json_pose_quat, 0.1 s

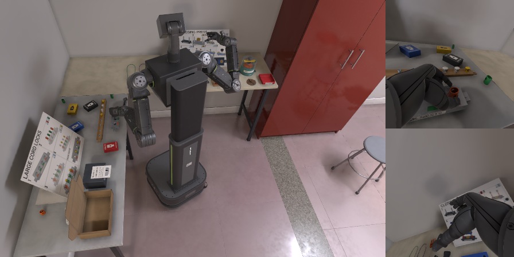R 346 -461 366, 66 68 -32, 72 -70 1, 81, tips 13 -10 103, 18 89 104, 3 90 105, -11 90 102, -24 88 86. L 347 289 33, 70 -31 -64, -38 -93 3, 19, tips 13 -17 104, 13 -60 105, 6 -36 59, -8 -35 53, -18 -33 48. Base. Camera -923 597 1309, 50 -40 -77, -56 -82 6
{"right": {"position": [0.346, -0.461, 0.366], "rotation": [0.223, -0.748, -0.317, -0.538], "gripper": 0.081, "thumb": [0.013, -0.010, 0.103], "index": [0.018, 0.089, 0.104], "middle": [0.003, 0.090, 0.105], "ring": [-0.011, 0.090, 0.102], "little": [-0.024, 0.088, 0.086]}, "left": {"position": [0.347, 0.289, 0.033], "rotation": [0.095, 0.890, -0.168, 0.414], "gripper": 0.019, "thumb": [0.013, -0.017, 0.104], "index": [0.013, -0.060, 0.105], "middle": [0.006, -0.036, 0.059], "ring": [-0.008, -0.035, 0.053], "little": [-0.018, -0.033, 0.048]}, "base": [0.000, 0.000, 0.000]}

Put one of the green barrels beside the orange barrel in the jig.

{"left": {"position": [0.347, 0.290, 0.035], "index": [0.013, -0.061, 0.105], "middle": [0.006, -0.037, 0.062], "ring": [-0.008, -0.035, 0.054], "little": [-0.018, -0.033, 0.050]}, "base": [0.000, 0.000, -0.001]}
